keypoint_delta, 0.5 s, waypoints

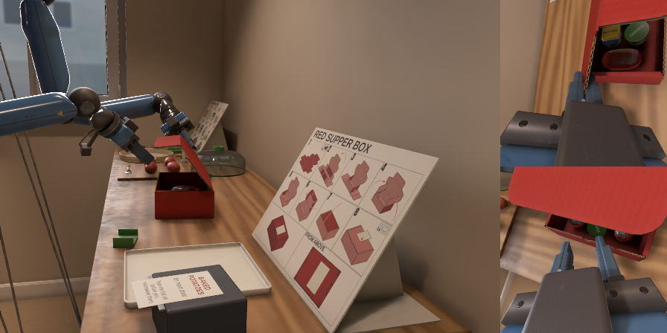R -284 204 1140, 50 66 56, 62 17 -76, 36. L -185 206 1346, 54 60 -59, -79 59 -12, 6. Base. Camera 359, 1 19 98, 100 -4 0

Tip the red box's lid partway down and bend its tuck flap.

R558481367448511507480485545 L535479507469511494463525494 B500500500
